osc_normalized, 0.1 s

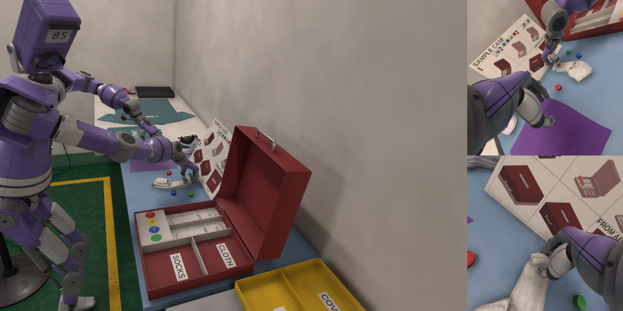R 603 80 16, -7 -2 -100, 98 20 -7, 19, tips 15 29 124, 23 64 125, 6 63 125, -10 40 66. L 426 275 133, 0 0 -100, -87 50 0, 40, tips 15 -19 124, 23 -75 126, 6 -74 125, -10 -41 66. Base. Camera 351 -1182 806, 32 84 -44, 95 -31 10

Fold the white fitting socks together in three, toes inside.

[-0.010, -0.004, 0.000, 0.000, 0.000, 0.000, 0.76, 0.000, 0.000, 0.000, 0.000, -0.009, 0.000, 0.000, -0.010, 0.000, 0.000, 0.000, 0.000, 0.000, 0.000, 0.000, 0.000, 0.000, 0.000, 0.16, 0.000, 0.000, 0.000, 0.000, 0.000, 0.000, 0.000, 0.000, 0.000, 0.000, 0.000, 0.000, 0.000, 0.000, 0.000]
